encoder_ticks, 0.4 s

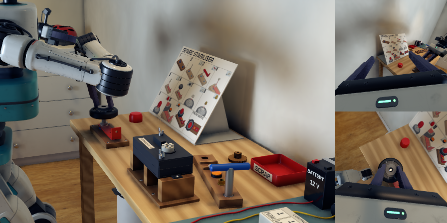R joints 74 26 -82 128 -119 78 41, 356 43 106, 24 41 -88, 87 -50 0, 41. L joints -40 34 71 122 -55 71 -38, 335 410 270, 80 -57 -17, -53 -81 24, 128. Torso joints 320. Base. Camera 122 -1586 560, 26 92 -28, 96 -27 2
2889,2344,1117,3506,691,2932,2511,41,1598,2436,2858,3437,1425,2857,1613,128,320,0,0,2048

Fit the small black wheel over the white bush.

2874,2351,1082,3500,655,2902,2511,31,1598,2437,2859,3437,1425,2857,1614,128,319,0,0,2048
